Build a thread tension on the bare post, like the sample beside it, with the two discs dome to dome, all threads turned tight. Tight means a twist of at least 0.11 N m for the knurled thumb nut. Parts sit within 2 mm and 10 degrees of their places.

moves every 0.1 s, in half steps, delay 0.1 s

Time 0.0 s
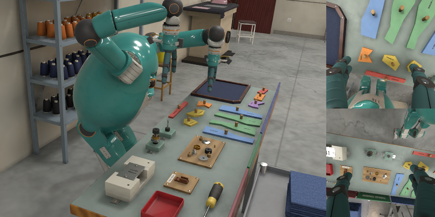C523 R513588555499600500519500598126t500425646i512574647m488574647e442553550 L566622637500600501482501402126t500575645i512426647m488426647e571579709

hold
B500499498
B500495492
B500489484
B500483476
B500478470
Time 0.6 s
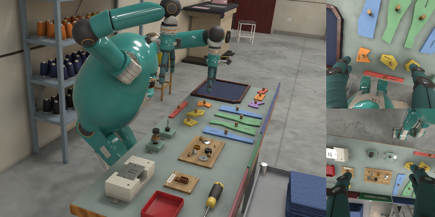C523 R508588551499600500522500598126t500425646i512574647m488574647e436553547 L564622631500600501478501402126t500575645i512426647m488426647e572579701

B500474463
B499471457
B499467452
B499465450
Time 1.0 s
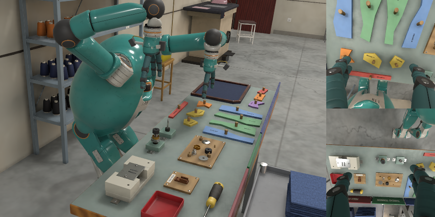C523 R492588535499600500533500594126t500425646i512574647m488574647e418553539 L556622608500600501467501405126t500575645i512426647m488426647e572579675

B499464448
B499464447
B499463446
B499464448
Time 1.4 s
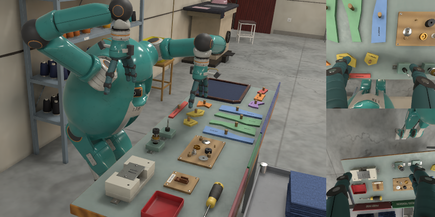C523 R466588517499600500547500588126t500425646i512574647m488574647e394553532 L541622579500600501453501412126t500575645i512426647m488426647e567579642

B499467451
B499470456
B500473461
B500476466
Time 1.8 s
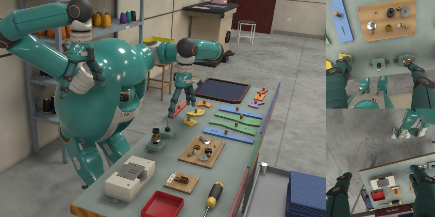C523 R441588504499600501559500580126t500425646i512574647m488574647e373553530 L524622555500600501441501419126t500575645i512426647m488426647e559579615

B500481472
B500486480
B500492487
hold
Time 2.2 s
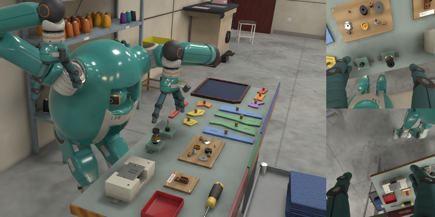C523 R426588498499600501565500576126t500425646i512574647m488574647e362553529 L513622543501600501435501424126t500575645i512426647m488426647e554579602

hold
hold
hold
hold
